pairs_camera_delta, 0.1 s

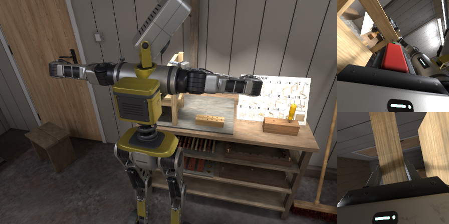R 20 -266 1332, -72 -34 61, 4 85 53, 59. L -175 -247 1313, 97 8 -23, -21 -23 -95, 42. Base. Camera 1620, -4 -85 -53

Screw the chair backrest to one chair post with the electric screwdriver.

R: position x=-2 y=-1 z=+0 rotation rx=+0.3 ry=+0.5 rz=+0.4 grip=-10 | L: position x=+3 y=+0 z=-2 rotation rx=+0.1 ry=+0.0 rz=-0.2 grip=-10 | base forward=+0 left=+0 turn_left=+0.0
